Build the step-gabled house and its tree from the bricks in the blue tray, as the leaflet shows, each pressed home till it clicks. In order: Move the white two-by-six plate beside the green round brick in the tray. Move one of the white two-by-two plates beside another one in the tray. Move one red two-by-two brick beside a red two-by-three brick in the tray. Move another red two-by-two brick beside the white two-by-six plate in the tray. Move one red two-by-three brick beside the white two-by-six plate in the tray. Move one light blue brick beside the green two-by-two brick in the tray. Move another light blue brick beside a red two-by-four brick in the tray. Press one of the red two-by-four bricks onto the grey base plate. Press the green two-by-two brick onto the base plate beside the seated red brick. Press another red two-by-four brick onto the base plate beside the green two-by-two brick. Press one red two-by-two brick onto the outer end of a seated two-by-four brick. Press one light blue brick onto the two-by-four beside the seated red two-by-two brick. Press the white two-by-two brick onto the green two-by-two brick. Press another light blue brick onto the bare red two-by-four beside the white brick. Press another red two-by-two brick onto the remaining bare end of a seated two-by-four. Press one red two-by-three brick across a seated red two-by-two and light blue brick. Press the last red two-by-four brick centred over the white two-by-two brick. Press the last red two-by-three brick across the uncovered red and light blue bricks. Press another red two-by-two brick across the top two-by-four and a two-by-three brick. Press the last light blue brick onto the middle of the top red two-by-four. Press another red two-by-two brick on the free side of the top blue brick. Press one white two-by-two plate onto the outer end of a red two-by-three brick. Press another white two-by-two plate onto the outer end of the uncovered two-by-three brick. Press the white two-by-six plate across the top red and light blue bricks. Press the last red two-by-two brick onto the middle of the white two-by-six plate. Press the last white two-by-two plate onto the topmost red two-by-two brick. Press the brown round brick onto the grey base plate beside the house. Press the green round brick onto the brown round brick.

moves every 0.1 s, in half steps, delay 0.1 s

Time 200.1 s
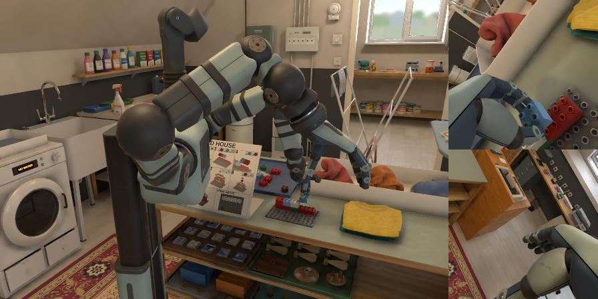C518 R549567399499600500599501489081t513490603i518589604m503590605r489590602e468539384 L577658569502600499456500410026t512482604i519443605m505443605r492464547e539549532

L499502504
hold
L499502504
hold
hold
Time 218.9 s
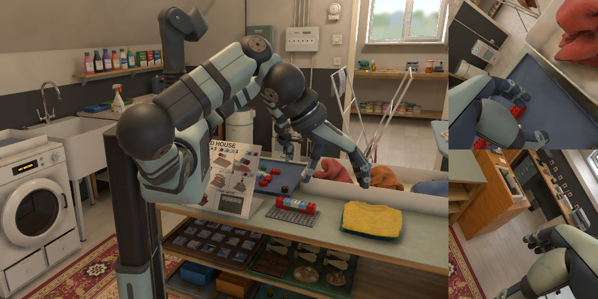C518 R549567399499600500599501489081t513490603i518589604m503590605r489590602e468539384 L570641637500600499461499408044t513490604i520433605m506433605r492467556e531542579

L479522601
L478530600501498498500
L479538598501498498500
L481550585500496500500
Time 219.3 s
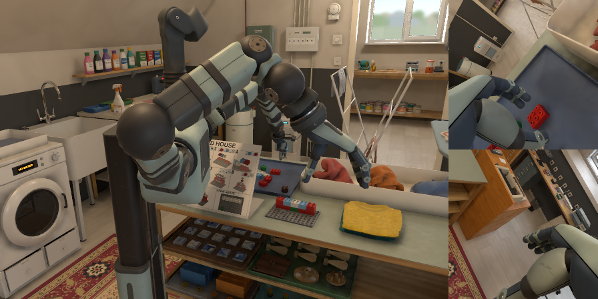C518 R549567400499600500599501489081t513490603i518589604m503590605r489590602e468539384 L565647662500600500464500407044t513490604i520433605m506433605r492467556e529553594

L487558567
L489558546
L493552527501498498500
L496540509
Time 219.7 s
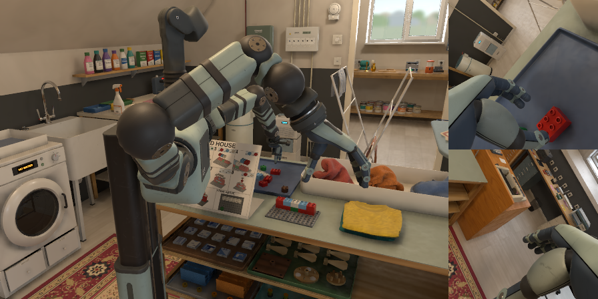C518 R549567400499600500599501489081t513490603i518589604m503590605r489590602e468539384 L563658673499600499465499406044t513490604i520433605m506433605r492467556e527567602

L496528502
L498514499
hold
hold
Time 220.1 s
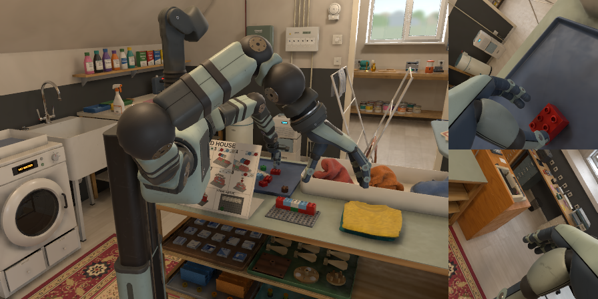C518 R549567400499600500599501489081t513490603i518589604m503590605r489590602e468539384 L563663674500600500466500406044t513490604i520433605m506433605r492467556e527571603

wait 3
L499500494
hold
hold
L497508498502498501500
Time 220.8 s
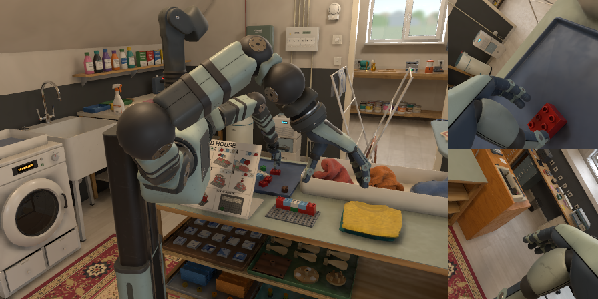C518 R549567400499600500599501489081t513490603i518589604m503590605r489590602e468539384 L563663673500600500466500406044t513490604i520433605m506433605r492467556e527571602

L492518497
L494526498
L497528500
L497524500
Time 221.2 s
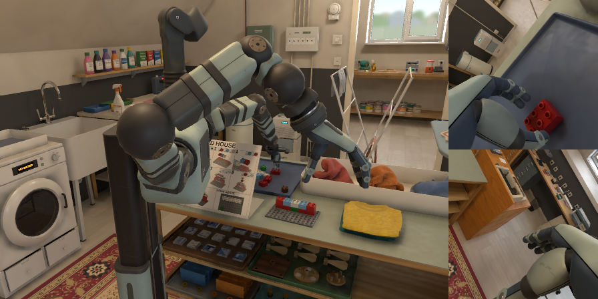C518 R549567400499600500599501489081t513490603i518589604m503590605r489590602e468539384 L562667673499600500467500406044t513490604i520433605m506433605r492467556e528574603

L497516500
L498508499
L497504498
hold
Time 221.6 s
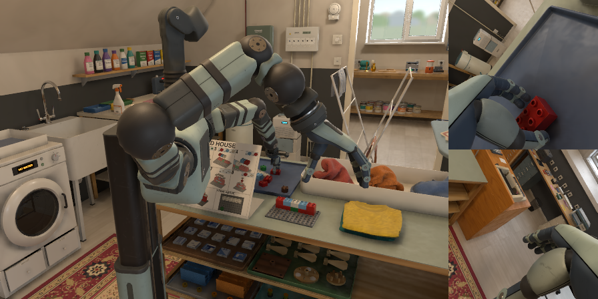C518 R549567400499600500599501489081t513490603i518589604m503590605r489590602e468539384 L562670673499600500467500406044t513490604i520433605m506433605r492467556e527576603

hold
Lt500498500i500502500m499501500
Lt500494500i500505500m499505500
hold
Li500505500m500504500
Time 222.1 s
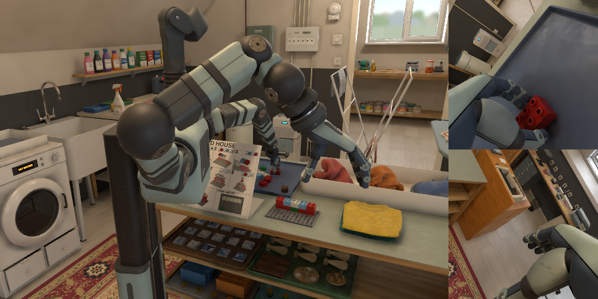C518 R549567400499600500599501489081t513490603i518589604m503590605r489590602e468539384 L562670673499600500467500406036t513485604i520437605m505436605r492467556e527576603

Lt499496500i500505500m500504500
Lt499496500m500504500
Li500504500m500504500
Lt500501500i499500500m500504500
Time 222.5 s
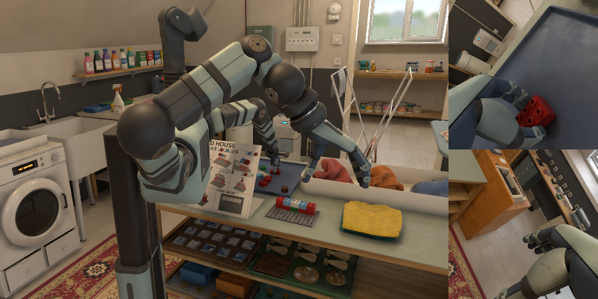C518 R549567400499600500599501489081t513490603i518589604m503590605r489590602e468539384 L562670673499600500467500406029t512483605i520441605m505440605r492467556e527576603

Lt501496500i499501500m500501500
Lt501488498i499504499m500503499r500500498
Lt502481495i499508498m500506498
Lt501481495i499509498m500508497r500500497
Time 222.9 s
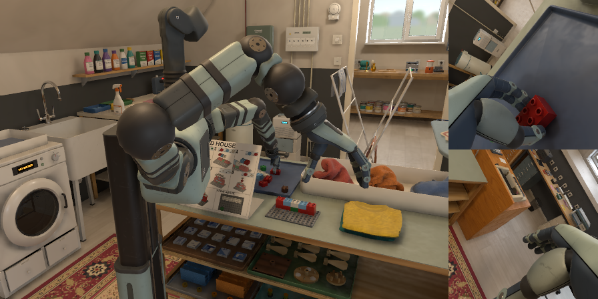C518 R549567400499600500599501489081t513490603i518589604m503590605r489590602e468539384 L562670673499600500467500406027t513481604i520441605m505441605r492467554e527576603

Lt501482495i499511498m500510497
Lr500500498
Lr500500498
Lr500500498
hold
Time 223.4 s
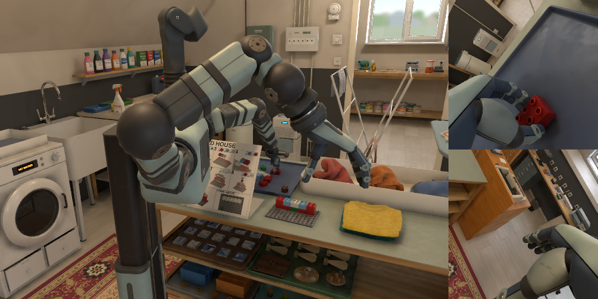C518 R549567400499600500599501489081t513490603i518589604m503590605r489590602e468539384 L562670673499600500467500406026t513481604i520442606m505441605r492466551e527576603

L498498499i499510497r500500498
L498490499
L498476499
L501456491r500499498
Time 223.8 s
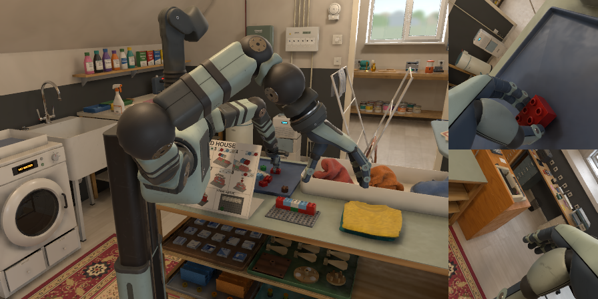C518 R549567400499600500599501489081t513490603i518589604m503590605r489590602e468539384 L562667673499600500467500406026t513481604i520442605m505442605r492466549e527574603

L504436478500502500500
L508430451498504499500
L511434427
L514448409501502498500r500499499e518420434
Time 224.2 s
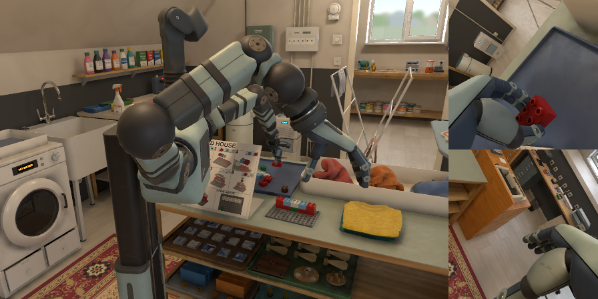C518 R549567400499600500599501489081t513490603i518589604m503590605r489590602e468539384 L564653663500600500465500406026t513481604i520442605m505442605r492466548e529557596

L514464399501504498500e519434430
L511476395500504500500
L510484394499504502500
L508490393
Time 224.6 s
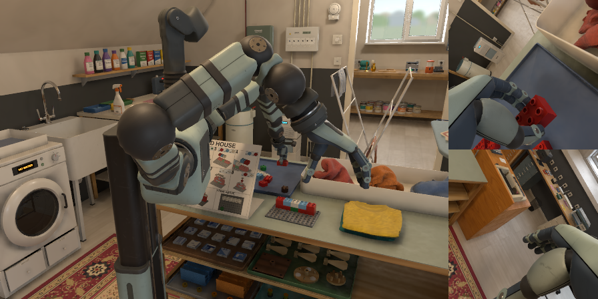C518 R549567399499600500599501489081t513490603i518589604m503590605r489590602e468539384 L567647641501600500462500407026t513481604i520442605m505442605r492465547e532545582

L507494391498504499500
L502500391
L498502390500504500500
L494502392
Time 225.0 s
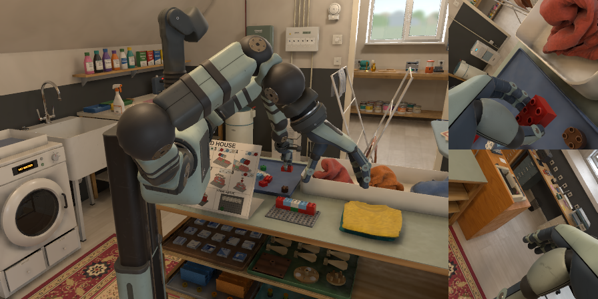C518 R549567400499600500599501489081t513490603i518589604m503590605r489590602e468539384 L568646617501600500460501408026t513481604i520442605m505442605r492465547e534539567

L488502393498504499500
L481504393
L475508398498504499500
L469516406
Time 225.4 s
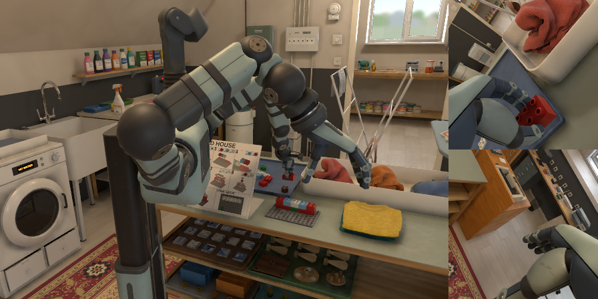C518 R549567399499600500599501489081t513490603i518589604m503590605r489590602e468539384 L564647594502600500457501410026t513481604i520442605m505442605r492465547e534537551

L464526420500502500500
L466536441500502500500
L474540461499502502500
L484536481
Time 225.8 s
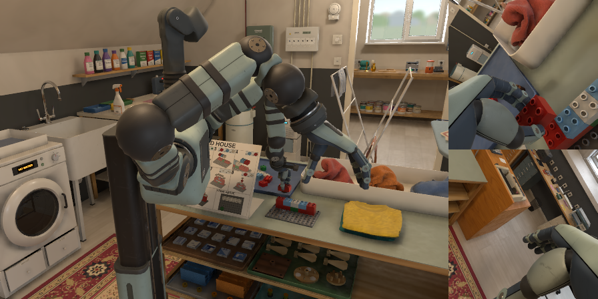C518 R549567399499600500599501489081t513490603i518589604m503590605r489590602e468539384 L558653580502600500456500410026t513481604i520442605m505442605r492465547e537541540

L492528497
L497518500498502499500
hold
L497502500500500500500
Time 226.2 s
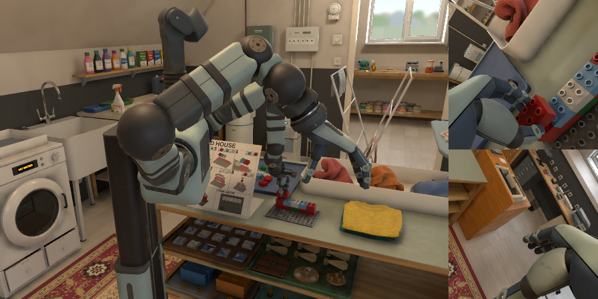C518 R549567399499600500599501489081t513490603i518589604m503590605r489590602e468539384 L557657579502600499455500411026t513481604i520442605m505442605r492465547e538545539

hold
hold
hold
hold
L498502506
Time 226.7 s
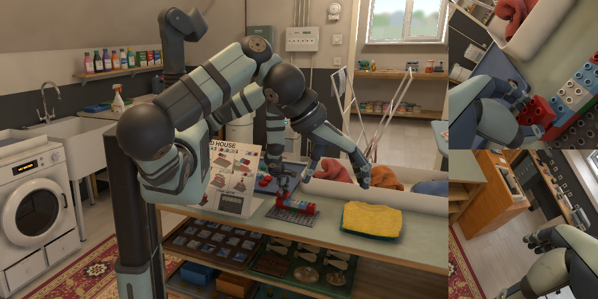C518 R549567399499600500599501489081t513490603i518589604m503590605r489590602e468539384 L557657579502600499455500411026t513481604i520442605m505442605r492465547e538545539

hold
L499504504
hold
hold
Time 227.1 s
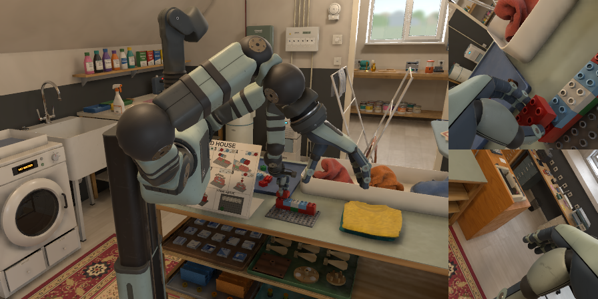C518 R549567399499600500599501489081t513490603i518589604m503590605r489590602e468539384 L557657579502600499455500411026t513481604i520442605m505442605r492465547e539545540

hold
L497506500502500501500
L496510499505500504500
L498512499
L497514500
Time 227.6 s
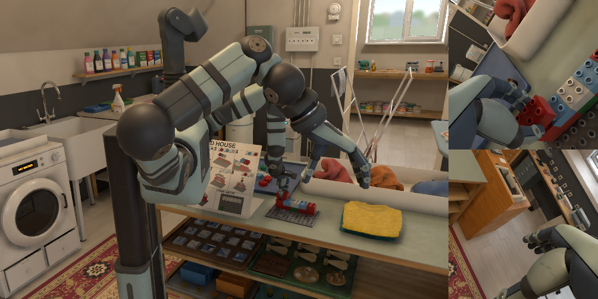C518 R549567399499600500599501489081t513490603i518589604m503590605r489590602e468539384 L557658579500600501455501411026t513481604i520442605m505442605r492465547e539547538

hold
hold
hold
L499506502t503473491i499513496m499513495r500499500
L499508502t504470489i498515496m499514494
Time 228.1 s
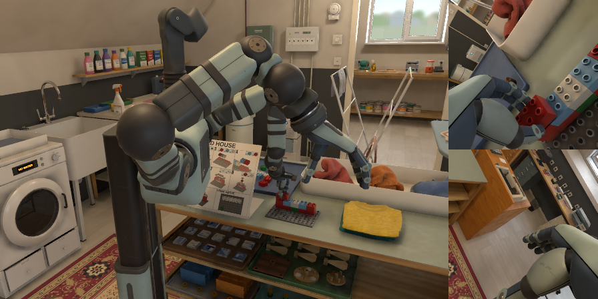C518 R549567399499600500599501489081t513490603i518589604m503590605r489590602e468539384 L557659579500600501455501411026t513481604i520442605m505442605r492465547e540548538

L499510502t504469488i498516495m499515493
L499514502m500515494
L499518502
L497522500
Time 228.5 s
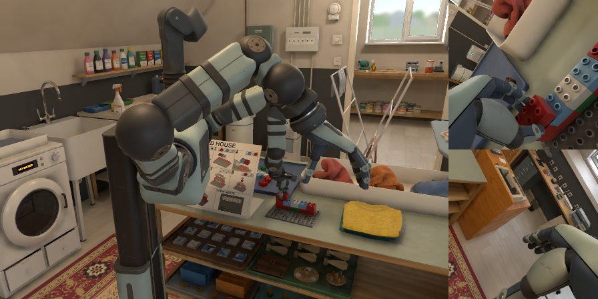C518 R549567399499600500599501489081t513490603i518589604m503590605r489590602e468539384 L557660579500600502455502411025t513481604i520443605m505442605r492464547e540549538

L497524500
L497524500
hold
hold
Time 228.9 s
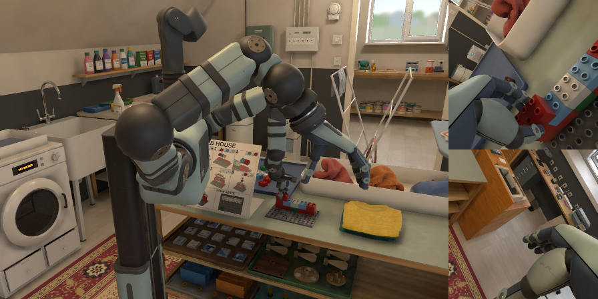C518 R549567399499600500599501489081t513490603i518589604m503590605r489590602e468539384 L557661579501600502455502411025t513481604i520443605m506442604r492464547e541550538

L499512502
L499504502
L499504502
hold
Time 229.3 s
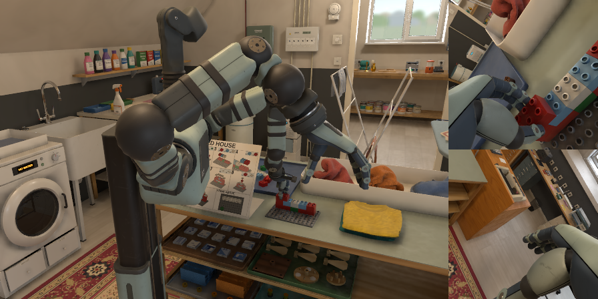C518 R549567399499600500599501489081t513490603i518589604m503590605r489590602e468539384 L557660579500600501455501411025t513481604i520443605m506442604r492464547e540549538

hold
Lt502476492i499512497m499511496
L499504502t501492498i500504499m500504499
L499502502t500501500i499500500m501500500
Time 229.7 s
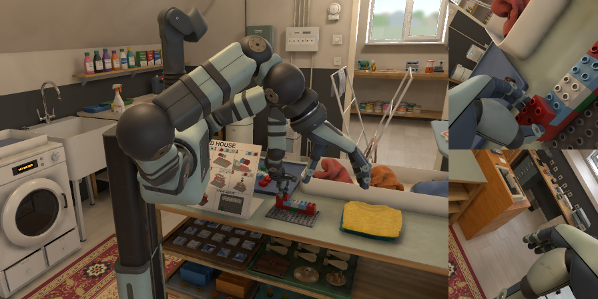C518 R549567399499600500599501489081t513490603i518589604m503590605r489590602e468539384 L557660579500600502455501411026t513481604i520442605m505442605r492464547e540549538

Li500499500m500499500
L499502502t500501500
L499498502i500499500m500499500
L499490502t500502500i500497500m500497500
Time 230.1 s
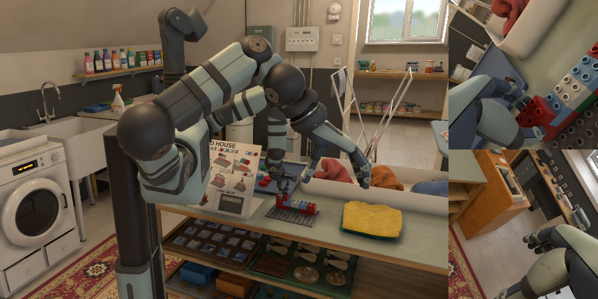C518 R549567399499600500599501489081t513490603i518589604m503590605r489590602e468539384 L557660579500600501455501411030t513484604i520441605m506441605r492464547e540548538

L498478503t500506500i500493500m500493500r500501502
L505458511t500507500i500492500m500492500r500501504
L512446524t500504500m500495500r500501504
L527448549r500501505
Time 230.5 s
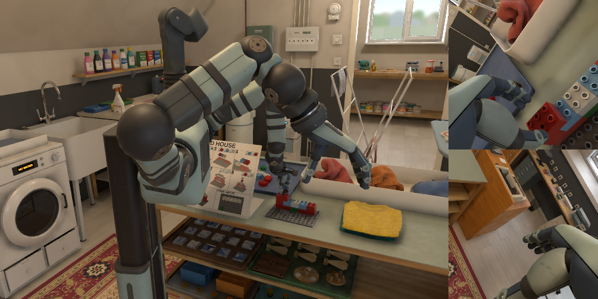C518 R549567399499600500599501489081t513490603i518589604m503590605r489590602e468539384 L558651581500600502455502411044t512490604i520433605m506433605r492465550e536540540

L539458572r500501504
L541474591r500501504
L534488601
L522496607e498504568
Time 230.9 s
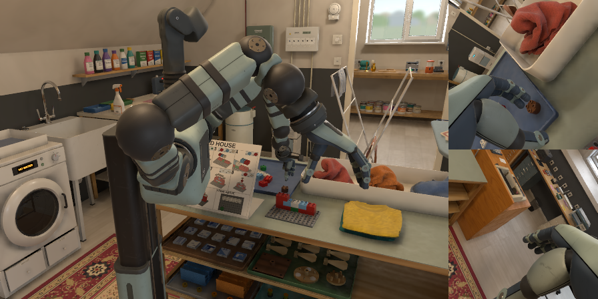C518 R549567399499600500599501489081t513490603i518589604m503590605r489590602e468539384 L567644599500600501455501411044t512490604i520432605m506433605r492466555e534536555

L509498607500498500500
L496500605
L486500606498500499500
L479502605
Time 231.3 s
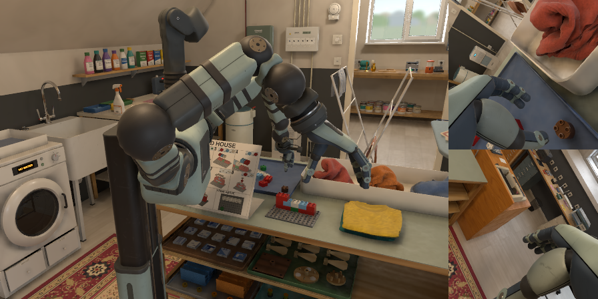C518 R549567399499600500599501489081t513490603i518589604m503590605r489590602e468539384 L566644625500600500456500410044t512490604i520432605m506433605r492466555e532538571

L471502605
L462502601
L457500597
L451500595
